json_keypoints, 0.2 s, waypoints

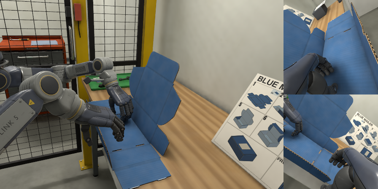R 481 -159 955, 13 12 -98, 97 21 15, 61, tips 15 9 124, 21 85 125, 4 85 125, -12 85 122, -28 87 109. L 561 93 866, 1 0 -100, -56 83 -1, 29, tips 14 -25 123, 21 -69 124, 4 -69 125, -13 -72 122, -27 -74 109. Base. Camera 453 -671 1321, 24 88 -40, 97 -24 6
{"right": {"points": [465.8, -172.8, 1072.8, 441.6, -167.1, 948.5, 520.4, -150.2, 960.7], "thumb": [14.8, 8.5, 124.4], "index": [20.9, 85.1, 125.2], "middle": [4.0, 84.9, 125.1], "ring": [-12.5, 85.2, 121.5], "little": [-27.8, 87.4, 109.2]}, "left": {"points": [559.7, 93.2, 986.4, 547.3, 113.2, 866.3, 574.5, 72.8, 866.6], "thumb": [14.3, -25.5, 122.8], "index": [20.8, -69.4, 124.2], "middle": [4.1, -69.0, 124.5], "ring": [-12.9, -71.9, 121.8], "little": [-27.2, -73.8, 109.0]}, "base": [0.0, 0.0, 0.000]}

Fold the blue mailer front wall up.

{"right": {"points": [452.3, -149.6, 1059.1, 441.4, -143.4, 933.3, 514.6, -119.5, 953.3], "thumb": [14.8, 12.1, 124.4], "index": [20.9, 83.0, 125.2], "middle": [4.0, 84.5, 125.1], "ring": [-12.5, 83.7, 121.5], "little": [-27.8, 85.5, 109.2]}, "left": {"points": [559.6, 92.8, 973.0, 550.2, 107.5, 853.0, 569.2, 79.1, 852.9], "thumb": [16.1, -31.2, 122.2], "index": [21.0, -67.1, 124.1], "middle": [4.1, -69.7, 125.1], "ring": [-12.8, -71.3, 121.8], "little": [-27.2, -73.3, 109.0]}}
